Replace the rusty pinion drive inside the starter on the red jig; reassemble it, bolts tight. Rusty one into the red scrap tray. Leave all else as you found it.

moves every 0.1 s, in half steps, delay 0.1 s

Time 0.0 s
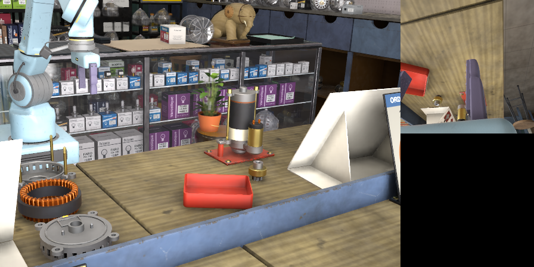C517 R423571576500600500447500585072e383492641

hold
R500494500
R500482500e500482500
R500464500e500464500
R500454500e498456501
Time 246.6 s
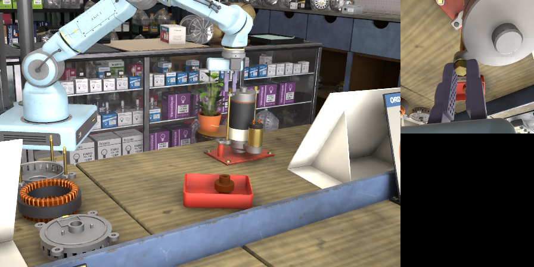C517 R526579620500600500600500500012e453509652

R498500497500612500500
R498500497500608500500
R496500498499610498500
R496498498499612498500
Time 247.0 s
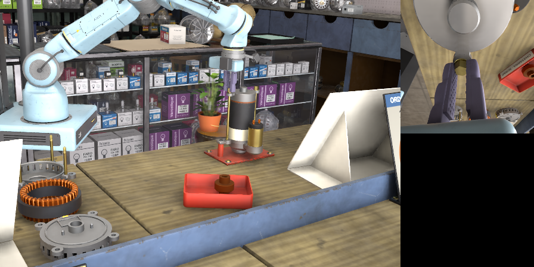C517 R525579619500600500574500433012e456512658

R497498500499608498500
R497498500499602498500
R498498501499584498500
R500498500499556498500
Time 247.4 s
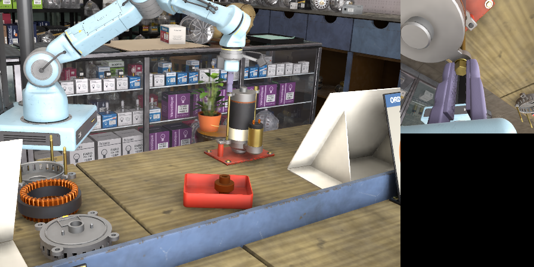C517 R524579619500600500493500400012e458516665

R503498500499530498500
hold
hold
R502498496500500500512
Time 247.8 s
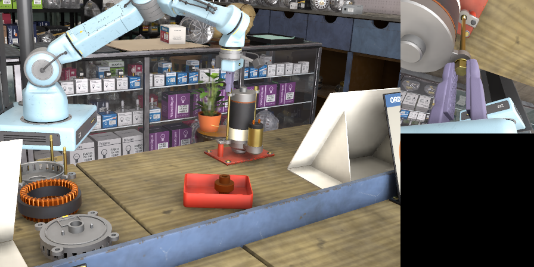C517 R524579619500600500466500406012e459518667

R501498492500496500500
R501498489499484498500
R504498489499466498500
R507498489500436500500e495492481
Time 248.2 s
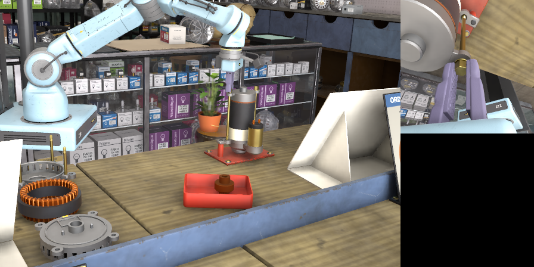C517 R524579619500600501470500405012e459518666

R508500491500408500500
R507502499500396500500
R510500503500390500500
R509500505500390500500
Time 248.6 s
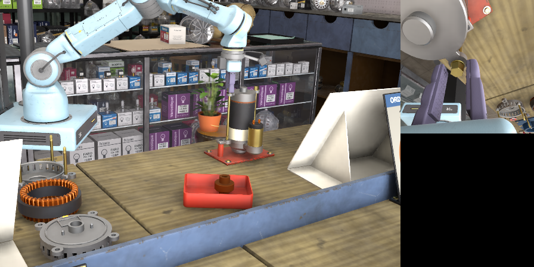C517 R525579618500600500531500405024e457515661

R509500508500388500500
R505500509501388502500
R505500509501390502500
R503500510500390500500
